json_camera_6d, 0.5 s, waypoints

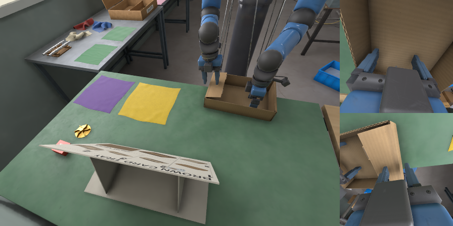R 197 -154 755, 23 67 71, -90 -13 41, 46. L 375 -42 729, 10 64 76, 36 -74 57, 94. Base. Camera 578, -9 -64 -76
{"right": {"position": [0.197, -0.154, 0.755], "rotation": [-0.365, 0.733, -0.574, -0.902, -0.127, 0.412], "gripper": 0.046}, "left": {"position": [0.375, -0.042, 0.729], "rotation": [-0.928, -0.218, 0.302, 0.359, -0.736, 0.574], "gripper": 0.094}, "base": [0.000, 0.000, 0.000]}

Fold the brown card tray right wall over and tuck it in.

{"right": {"position": [0.198, -0.148, 0.755], "rotation": [-0.368, 0.731, -0.574, -0.911, -0.161, 0.379], "gripper": 0.046}, "left": {"position": [0.376, -0.035, 0.739], "rotation": [-0.926, -0.215, 0.310, 0.362, -0.736, 0.572], "gripper": 0.094}, "base": [0.000, 0.000, 0.000]}
